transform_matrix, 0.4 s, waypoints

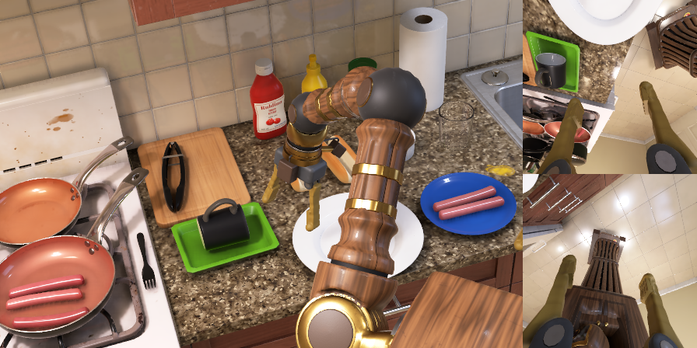R 364 33 329, 0 0 -100, 0 -100 0, 100. L 397 515 212, -18 16 -97, -22 -97 -12, 90. Camera -622 -101 1291, 64 42 -64, 48 -87 -9
right matrix: 1.000 0.000 0.000 0.364 0.000 -1.000 -0.002 0.033 0.000 0.002 -1.000 0.329; gripper: 0.100
left matrix: 0.958 -0.223 -0.180 0.397 -0.195 -0.968 0.158 0.515 -0.209 -0.117 -0.971 0.212; gripper: 0.090

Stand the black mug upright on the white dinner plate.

right matrix: 1.000 0.000 0.000 0.364 0.000 -1.000 -0.003 0.033 0.000 0.003 -1.000 0.329
left matrix: 0.738 -0.582 -0.342 0.462 -0.391 -0.781 0.486 0.620 -0.550 -0.225 -0.804 0.166; gripper: 0.080
